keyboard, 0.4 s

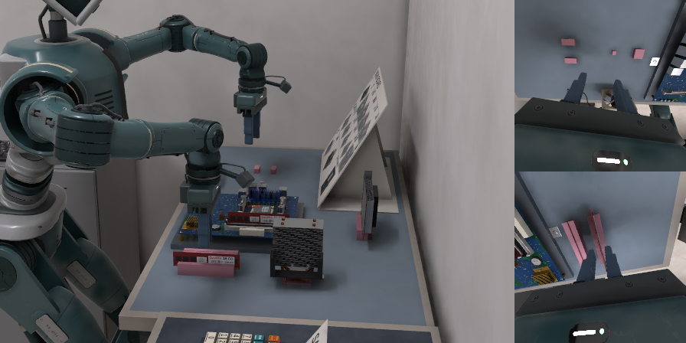R -99 631 1407, 0 100 -1, -11 -1 -99, 18. L -11 584 1941, 0 100 0, -29 0 -96, 49. Base. Camera 708, 0 33 94, 100 0 0

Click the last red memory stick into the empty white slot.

R> d2 f21
